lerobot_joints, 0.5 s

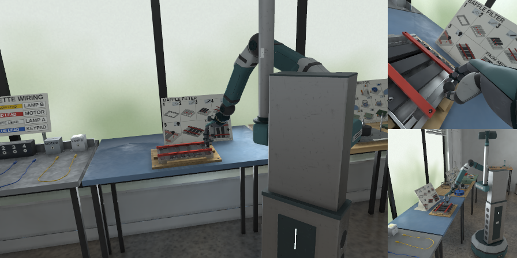R joints -80 55 96 -10 22, 139 625 67, -21 11 -97, 45 89 0, 19, tips 9 31 123, 25 64 125, 6 65 125. Torso joints 769. Base. Camera -1007 -353 573, 70 66 -27, 67 -74 -6
{"j1.pos": -80.4, "j2.pos": 54.8, "j3.pos": 96.4, "j4.pos": -10.5, "j5.pos": 21.9, "grip.pos": 19, "thumb_x.pos": 9.1, "thumb_y.pos": 30.8, "thumb_z.pos": 123.4, "index_x.pos": 24.8, "index_y.pos": 64.2, "index_z.pos": 125.5, "middle_x.pos": 6.0, "middle_y.pos": 64.7, "middle_z.pos": 124.6, "t1.pos": 769.5, "forward.pos": 0.0, "left.pos": 0.0, "turn_left.pos": 0.0}

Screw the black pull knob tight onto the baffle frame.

{"j1.pos": -80.4, "j2.pos": 54.9, "j3.pos": 96.3, "j4.pos": -10.5, "j5.pos": 22.3, "grip.pos": 42, "thumb_x.pos": 12.0, "thumb_y.pos": 18.9, "thumb_z.pos": 123.7, "index_x.pos": 25.3, "index_y.pos": 74.2, "index_z.pos": 125.2, "middle_x.pos": 6.1, "middle_y.pos": 75.6, "middle_z.pos": 125.0, "t1.pos": 769.4, "forward.pos": 0.0, "left.pos": 0.0, "turn_left.pos": 0.0}
